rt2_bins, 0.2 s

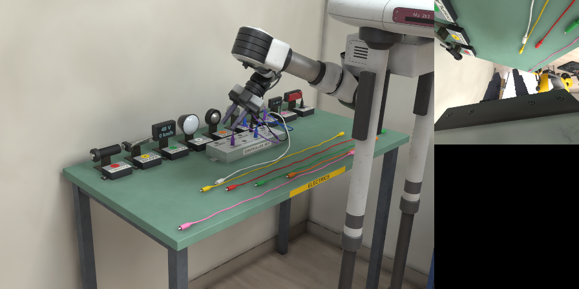R 591 178 178, 7 72 -69, -87 -29 -39, 26. Base. Camera -554 1283 732, 68 -63 -37, -67 -74 1

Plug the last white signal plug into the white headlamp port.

0 127 135 102 146 169 101 194 128 128 128
